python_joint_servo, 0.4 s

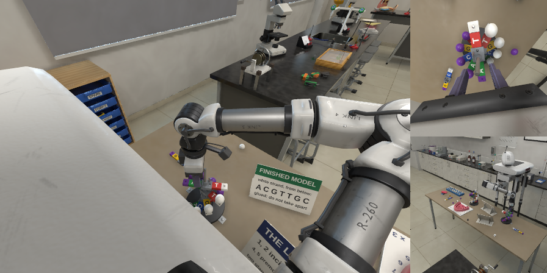R joints 10 112 -90 129 -74 79 167, 453 303 181, 4 -3 -100, -76 -65 -1, 48. Torso joints 683. Base. Head 44 43. Camera 230 58 660, 53 51 -68, 69 -72 0
arm.servo_j([0.167, 1.953, -1.571, 2.246, -1.288, 1.374, 2.915])
arm.gripper.move(0.048)
torso.move(0.683)
base.move(0.000, 0.000, 0.000)
head.move(0.765, 0.750)

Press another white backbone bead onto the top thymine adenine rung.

arm.servo_j([0.413, 1.889, -1.537, 2.314, -1.395, 1.485, 2.562])
